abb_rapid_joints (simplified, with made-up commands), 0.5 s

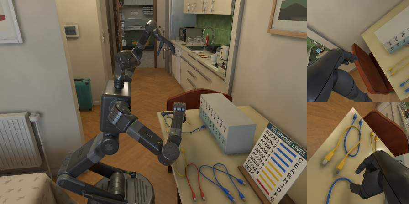R joints 65 34 -52 118 71 -78 -18, 437 -38 832, 18 -2 -98, 9 100 0, 14, tips 15 27 125, 15 67 125, 6 43 74, -10 40 66, -21 39 59. L joints 155 52 -83 87 101 -112 38, 399 299 1266, 0 0 -100, -100 0 0, 96, tips 15 12 123, 21 -106 124, 4 -106 125, -13 -107 122, -28 -104 102. Torso joints 179. Base. Camera 136 -1223 1557, 10 91 -40, 99 -11 -2
T_ROB_R: MoveAbsJ [64.7,33.6,-52.1,118.2,71.1,-78.5,-17.8], v10, fine, tool0;
T_ROB_R: g_MoveTo 13.5;
T_ROB_R: Set_thumb [14.8,26.5,124.6];
T_ROB_R: Set_index [15.1,66.7,125.2];
T_ROB_R: Set_middle [6.3,43.5,74.3];
T_ROB_R: Set_ring [-10.0,40.1,65.9];
T_ROB_R: Set_little [-21.4,39.1,59.4];
T_ROB_L: MoveAbsJ [155.0,52.2,-82.5,87.5,101.0,-112.2,38.2], v10, fine, tool0;
T_ROB_L: g_MoveTo 96.0;
T_ROB_L: Set_thumb [15.0,12.0,123.1];
T_ROB_L: Set_index [21.1,-105.7,124.2];
T_ROB_L: Set_middle [4.0,-106.2,125.3];
T_ROB_L: Set_ring [-12.5,-106.9,121.5];
T_ROB_L: Set_little [-28.1,-104.4,102.2];
Set_torso [178.8];
Set_base [0.0,0.0,0.0];

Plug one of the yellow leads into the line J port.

T_ROB_R: MoveAbsJ [61.6,34.1,-53.4,117.4,68.5,-75.7,-19.8], v60, fine, tool0;
T_ROB_R: g_MoveTo 4.9;
T_ROB_R: Set_thumb [14.8,33.5,124.6];
T_ROB_R: Set_index [15.1,62.6,125.2];
T_ROB_R: Set_middle [6.2,43.2,74.2];
T_ROB_R: Set_ring [-10.0,40.1,66.0];
T_ROB_R: Set_little [-21.2,39.1,59.4];
Set_base [0.1,-0.3,0.0];
